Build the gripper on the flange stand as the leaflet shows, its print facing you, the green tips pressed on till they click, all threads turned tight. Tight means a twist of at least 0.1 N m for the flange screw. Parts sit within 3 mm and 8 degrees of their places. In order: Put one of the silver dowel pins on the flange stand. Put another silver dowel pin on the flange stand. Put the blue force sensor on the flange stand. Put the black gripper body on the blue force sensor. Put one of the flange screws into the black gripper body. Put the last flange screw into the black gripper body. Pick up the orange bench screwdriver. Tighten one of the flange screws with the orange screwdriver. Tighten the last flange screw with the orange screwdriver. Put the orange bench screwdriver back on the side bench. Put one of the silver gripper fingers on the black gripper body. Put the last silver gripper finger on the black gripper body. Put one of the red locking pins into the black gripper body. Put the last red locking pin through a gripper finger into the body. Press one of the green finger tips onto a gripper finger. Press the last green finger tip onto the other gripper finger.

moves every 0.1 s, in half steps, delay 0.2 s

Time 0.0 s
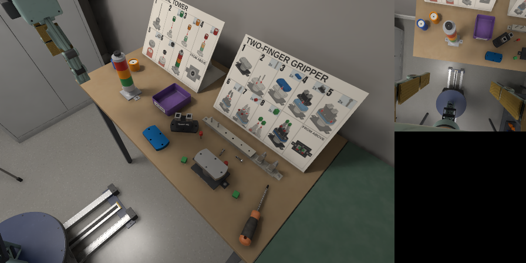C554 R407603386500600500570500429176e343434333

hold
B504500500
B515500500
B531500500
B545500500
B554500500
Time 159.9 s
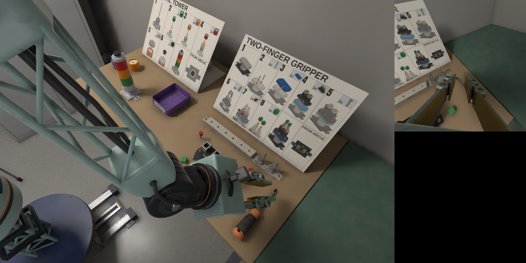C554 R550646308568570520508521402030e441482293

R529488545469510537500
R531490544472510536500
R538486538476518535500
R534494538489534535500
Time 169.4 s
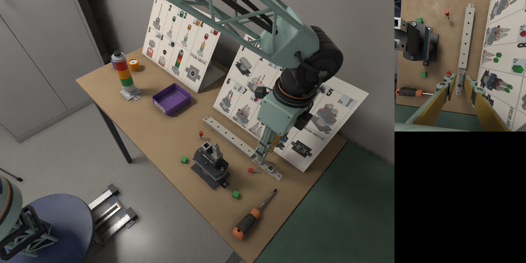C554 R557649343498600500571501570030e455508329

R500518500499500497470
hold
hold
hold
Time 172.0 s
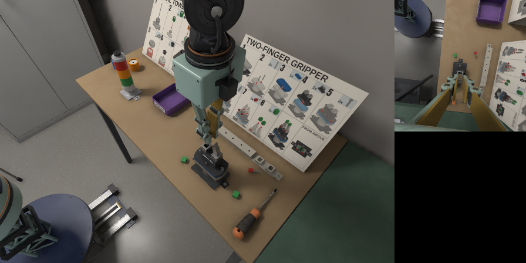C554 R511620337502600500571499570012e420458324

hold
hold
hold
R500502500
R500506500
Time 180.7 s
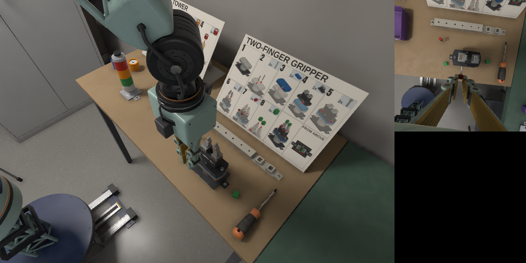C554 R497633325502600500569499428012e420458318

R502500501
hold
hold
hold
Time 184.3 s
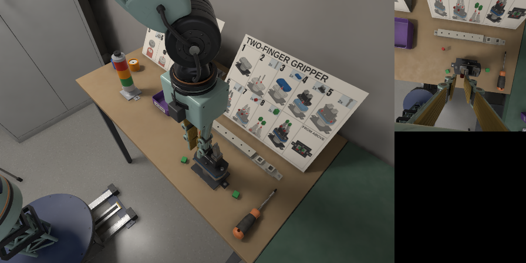C554 R502629334502600501570500428025e420458322

R443506576511498496500
R475532579511498494500
R507552579511500494500
R541572576512500492500
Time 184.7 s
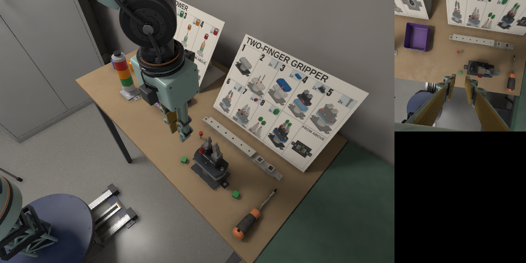C554 R490625344505600506571501429031e410450327

R569588573510502491500
R575586558508502491500
R563572540506502492500
R541548522506500492500
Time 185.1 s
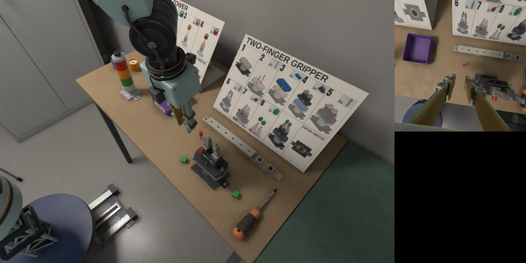C554 R495638361511599512571501429031e419459335

R519526511
R507514503
R502504501
hold
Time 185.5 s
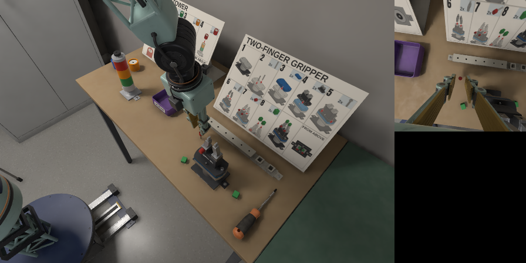C554 R504650367514598515570500429031e428469338

hold
hold
R500506500
R500514500
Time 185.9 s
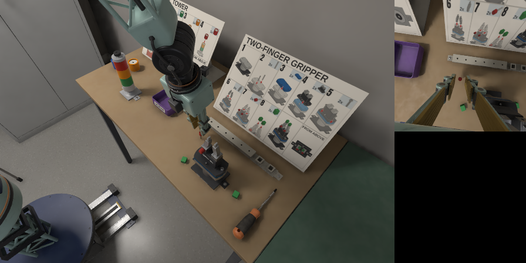C554 R504650367515598515570500429031e428469338

R500526500
R500534500
R500530500
R500520500
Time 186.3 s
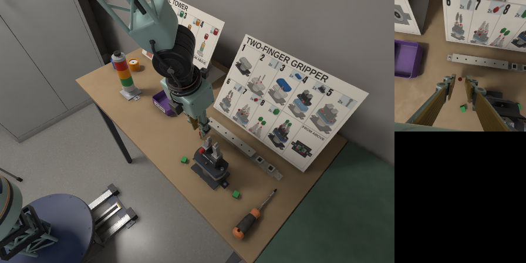C554 R505653367516598516570500429031e429471338

R500508500
hold
hold
R500500500500502500468
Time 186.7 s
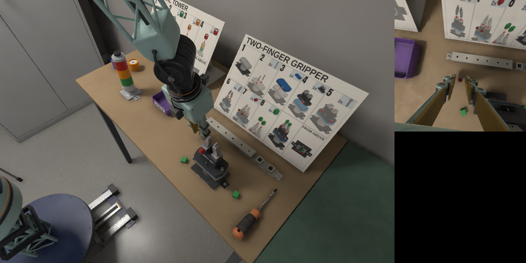C554 R504657367515598516570500429031e432474339

hold
R500500500500500500500
hold
hold
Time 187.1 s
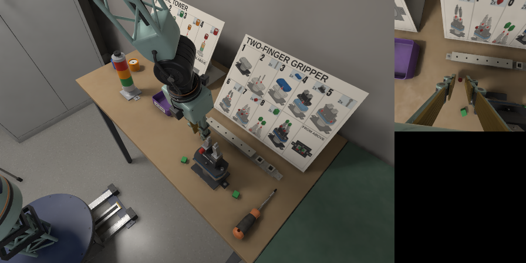C554 R505657367516598515570500428027e432474339

hold
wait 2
R500492500
R498482499500502500500
R487464494503508503500
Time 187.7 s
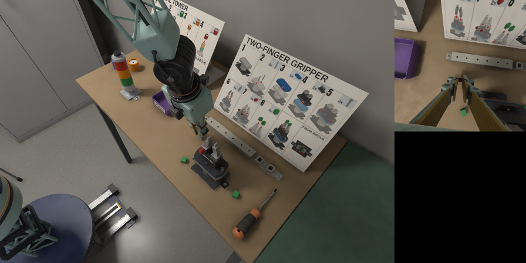C554 R505657367516598516570500429012e432474339

R472452488509520510500
R448440473517538520500
R430438461525554533500
R422440453533568540500
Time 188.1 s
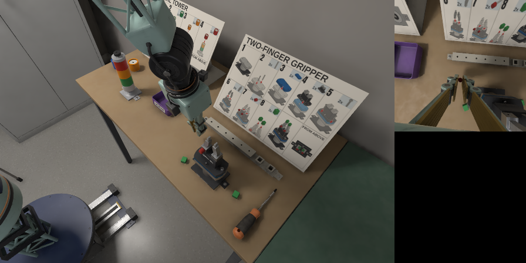C554 R502651366515597517565503424012e428469337

R425444451539574545500
R435450448543578547500
R446456449547580548500
R459464448550580550500
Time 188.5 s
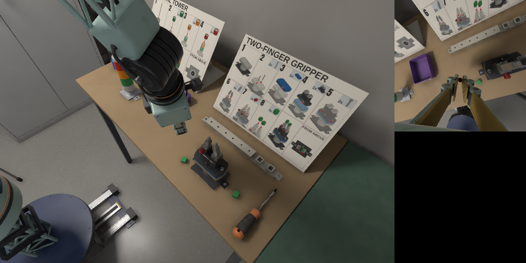C554 R487639357504595532521530407012e421459322

R470470448553578549500
R484476445556578548500
R495482446556580546500
R508492445557578544500
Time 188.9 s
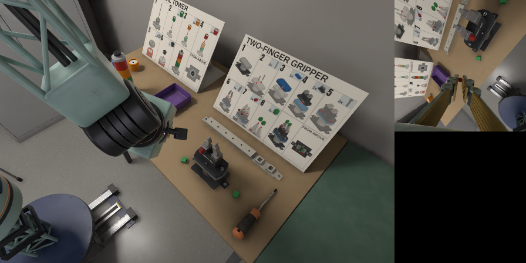C554 R478631346502581559456554428012e421458300

R519498445558578542500
R531506444560574539500
R540512441559574536500
R556520441556570531500
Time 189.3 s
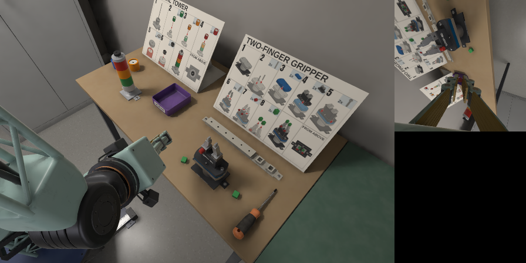C554 R478628337517560578417551479012e426468278

R565526441552568527500
R572532444548562521500
R573532451540554513500
R564528467527540507500
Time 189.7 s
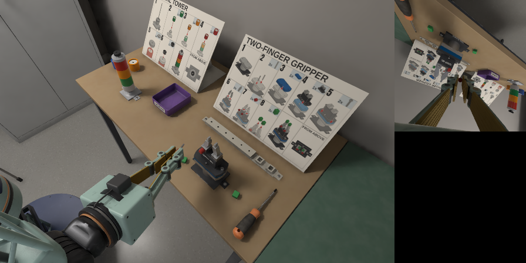C554 R487630326545536582411524539012e435485261

R548520484518528503500
R529512497
R515504504503508499500
R505502504
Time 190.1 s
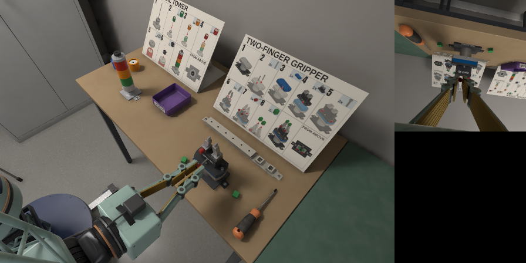C554 R502636317567522571428501569012e443499258

hold
hold
R501500498
hold
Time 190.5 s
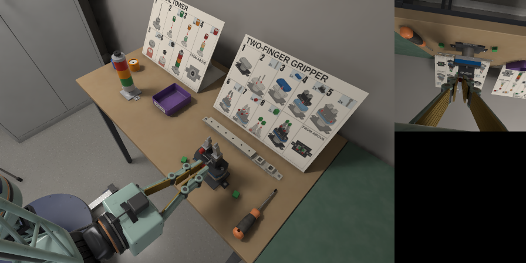C554 R504637318570521568430500571012e445501260

hold
R502500501
R505500504
R506500507
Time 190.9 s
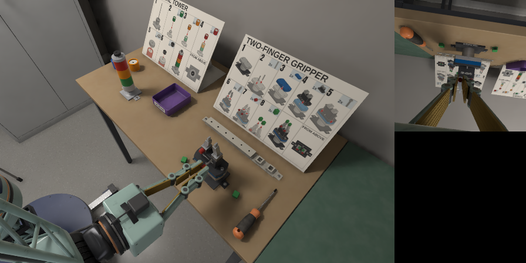C554 R504637317570521568430500571012e445501260

R508500508
R508500508
R508500508
R506500507
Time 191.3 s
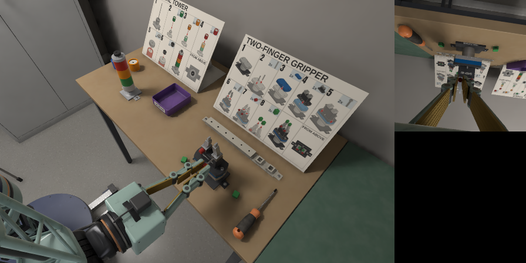C554 R505637318570521568430500571012e445501261

R506500507
R508500508
R508500508
R508500508
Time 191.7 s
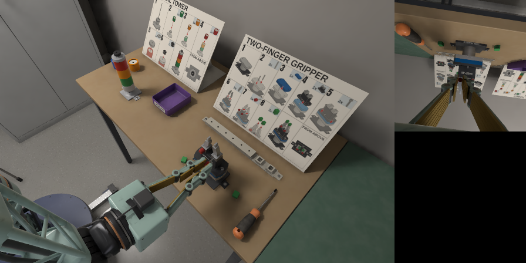C554 R506637320570521568430500571012e446501263

R508500508
R508500508
R508500506
R508500506
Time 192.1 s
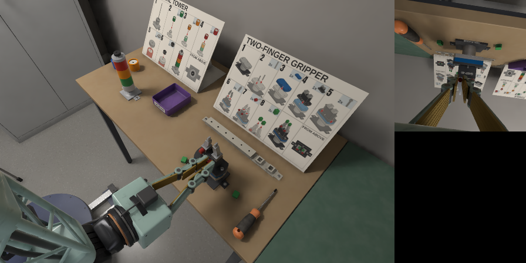C554 R508637322570521569430500571012e446501264

R508500508
R506500507
hold
hold
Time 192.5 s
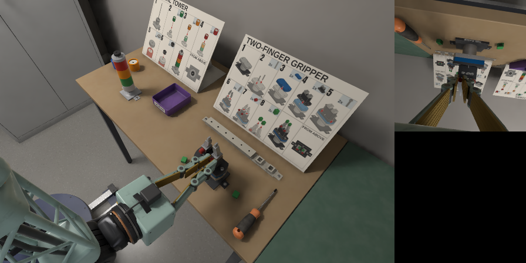C554 R510637323570521569430500571012e447501266

hold
R500500500500500500513
hold
hold
hold
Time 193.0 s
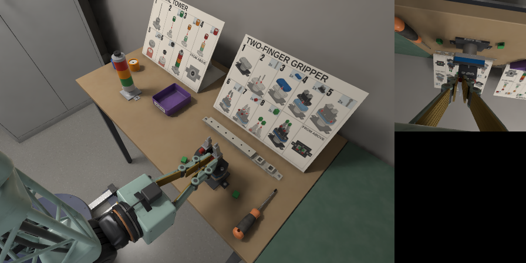C554 R510637323570521568430500571012e447501267

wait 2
R498498499
R493496495
R488492486498496499500
R485488478493492495500
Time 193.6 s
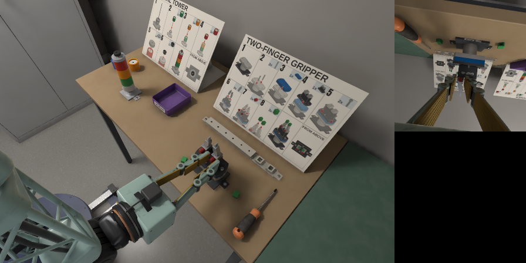C554 R510637323570521568430500571025e447501267

R490488472486482487510
R500490470476470479500
R509496469467456471500
R513498471459448463500
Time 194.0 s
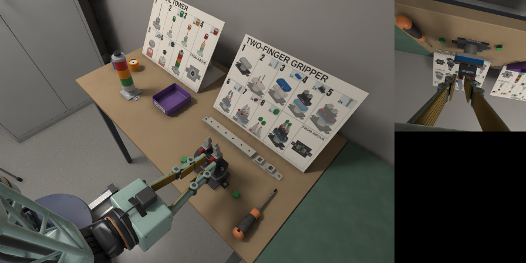C554 R507635320567522571426507567025e444499262

R516504474452444460500
R518506477446442457500
R519508480445440457500
R520510483442438458500
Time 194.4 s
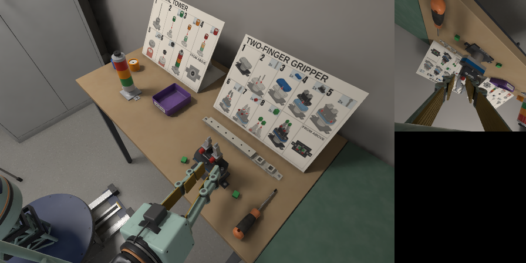C554 R510635314546528584415541533035e441497255

R522512485442436458500
R524512489442436458500
R525516493444434458500
R525516498443432460500
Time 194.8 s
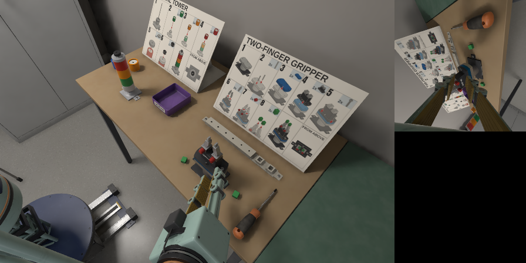C554 R514637310520551584432569475035e440492260

R528518501443430460500
R529520504444428463500
R528524506447426466500
R531526509448426469500
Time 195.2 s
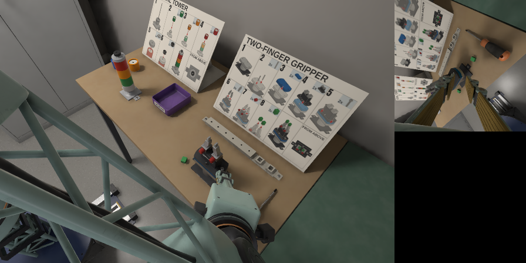C554 R518640308503573568472566431035e441488273

R531526513449424472500
R532528518451422472500
R532530518454422476500
R529532519459428480500
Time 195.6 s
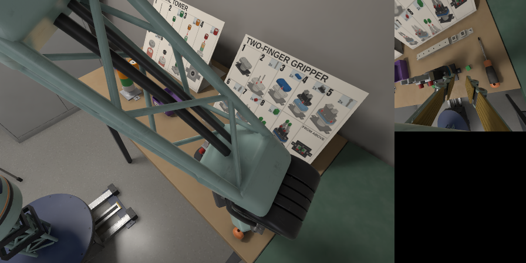C554 R525645308495592539529538412035e444487291

R524530519467442486500
R515530515476462490500
R505524509485480494500
R499516506493492497500
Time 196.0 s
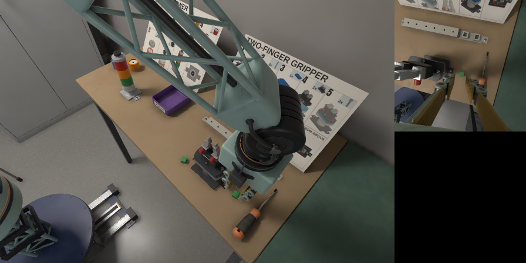C554 R532651312498600507579506439035e446488307

R497510503
hold
hold
hold
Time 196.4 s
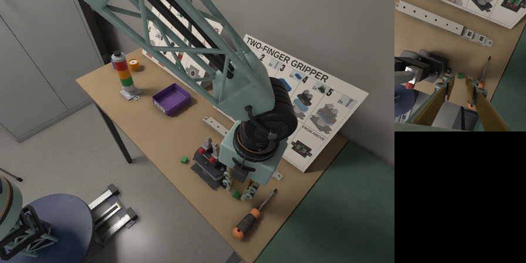C554 R533655313500600500584500446035e447490311

hold
R500500500
R500502500
R500508500
R500518500
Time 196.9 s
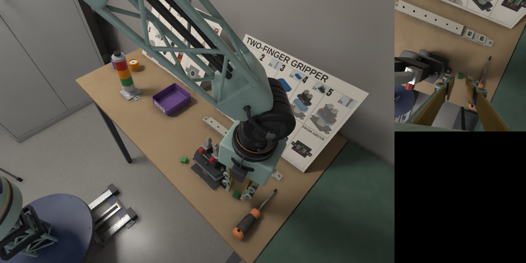C554 R533655313500600500584500446035e447490311

R500528500
R500534500
R499534502
R499528502
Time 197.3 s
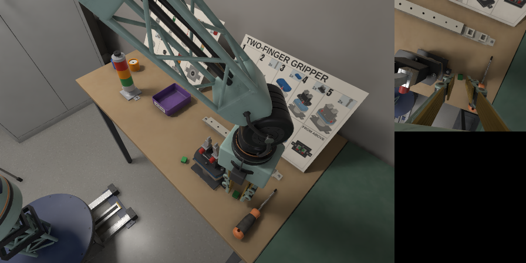C554 R533659313500600500584500446035e448492311

R500518500
hold
R500502500
R500500500500500500464
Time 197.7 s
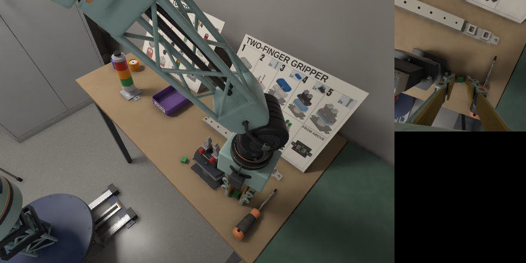C554 R533664313500600500584500446035e450495311

hold
R500502500
hold
hold
hold
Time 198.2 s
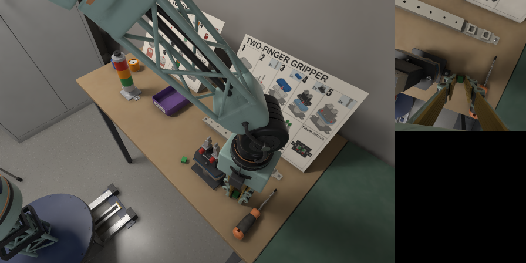C554 R533664313500600500584500446028e450496311

hold
hold
R500494500
R501484503
R508462517494494498500
